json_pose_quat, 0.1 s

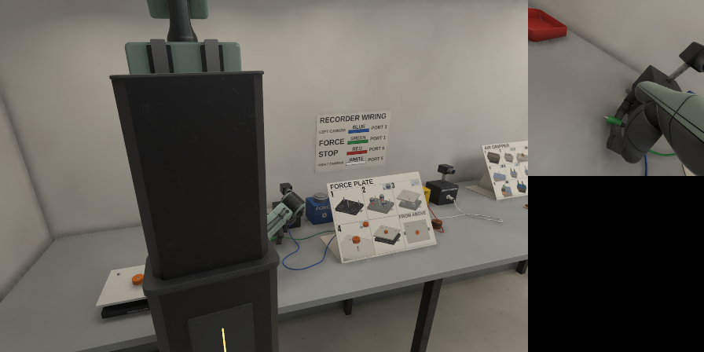R 326 -294 828, 2 10 -99, 98 -17 0, 1, tips 22 41 128, 25 68 130, 8 54 76, -14 51 67. Base. Camera -604 28 1480, 90 -27 -34, -30 -95 -3
{"arm": {"position": [0.326, -0.294, 0.828], "rotation": [0.032, -0.765, -0.642, -0.039], "gripper": 0.001, "thumb": [0.022, 0.041, 0.128], "index": [0.025, 0.068, 0.130], "middle": [0.008, 0.054, 0.076], "ring": [-0.014, 0.051, 0.067]}, "base": [0.000, 0.000, 0.000]}

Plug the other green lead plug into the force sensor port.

{"arm": {"position": [0.320, -0.299, 0.849], "rotation": [0.034, -0.787, -0.615, -0.032], "gripper": 0.000, "thumb": [0.023, 0.043, 0.127], "index": [0.026, 0.065, 0.129], "ring": [-0.013, 0.052, 0.067]}}
